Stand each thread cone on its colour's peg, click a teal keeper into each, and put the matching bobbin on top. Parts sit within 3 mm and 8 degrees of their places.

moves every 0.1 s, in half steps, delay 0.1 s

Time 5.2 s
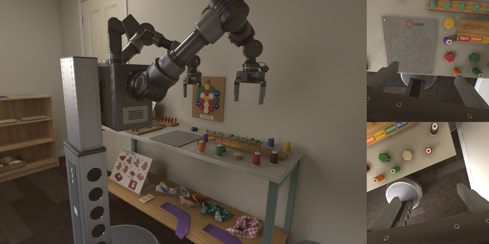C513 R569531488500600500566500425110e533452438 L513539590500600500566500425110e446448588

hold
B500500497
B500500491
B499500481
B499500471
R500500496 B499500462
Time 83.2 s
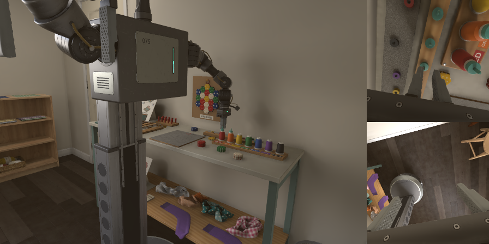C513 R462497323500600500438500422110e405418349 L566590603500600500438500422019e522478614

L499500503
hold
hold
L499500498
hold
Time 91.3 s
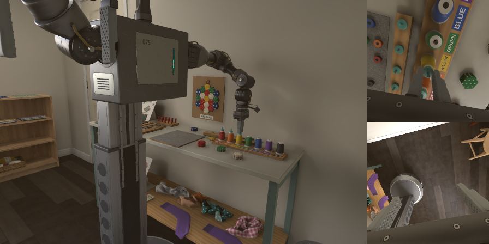C513 R462497323500600500438500422110e406418350 L584585565500600500438500422018e552480603

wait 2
L501474502500500500503
L499450507
L492450529
L485474553
L480508578e444492527
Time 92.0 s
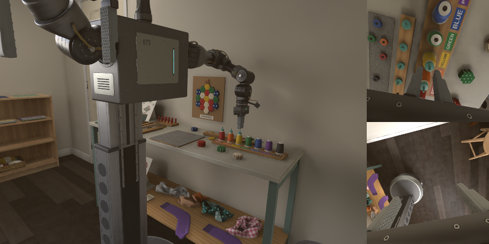C513 R462497323500600500438500422110e405418350 L584578567500600500438500422021e548479605

L478534592e447496523
L477550600e452498520
L478554597e464498514
L481554580e480504508
L485548557
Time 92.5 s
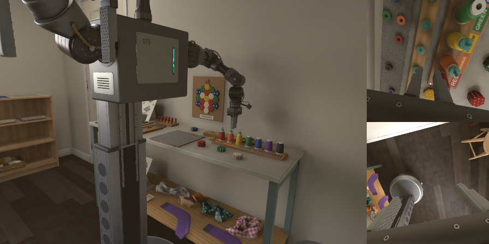C513 R462497323500600500438500422110e405418349 L579585588500600500438500422021e536477610

L493528531
L497512513
hold
hold
hold
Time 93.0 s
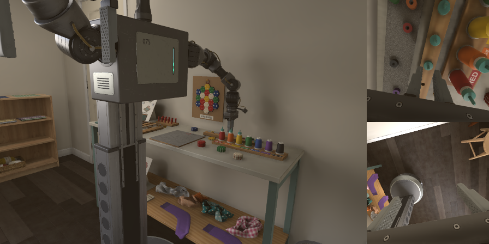C513 R462497323500600500438500422110e405418349 L577592596500600500438500422021e536479610

hold
L502514499
L503526496
L503534496
L500530500
L500520500
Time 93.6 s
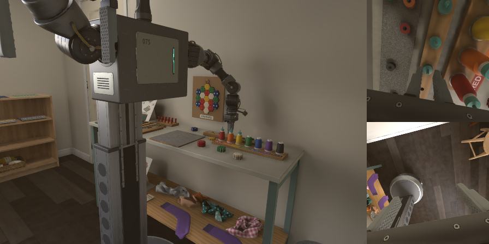C513 R462497323500600500438500422110e405418349 L577597595500600500438500422021e538480609

hold
hold
L500498500500500500479
hold
hold
hold
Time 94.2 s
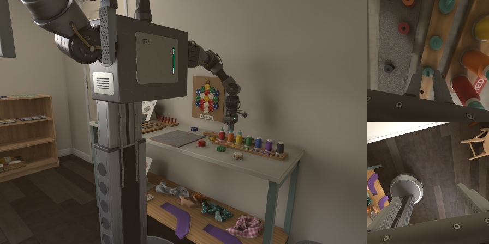C513 R462497323500600500438500422110e405418349 L577598596500600500438500422016e540481609

hold
hold
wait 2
L500468500
L501434497
L503412489e456470516
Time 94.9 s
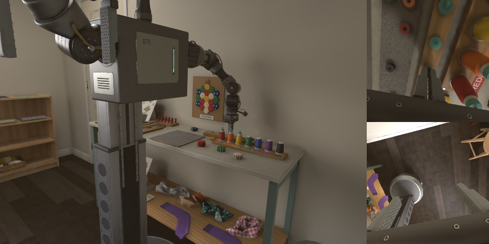C513 R462497323500600500438500422110e405418349 L577595595500600500438500422004e539480609

L509412473e472480508
L521438449
L534470426
L546490406
L551496395
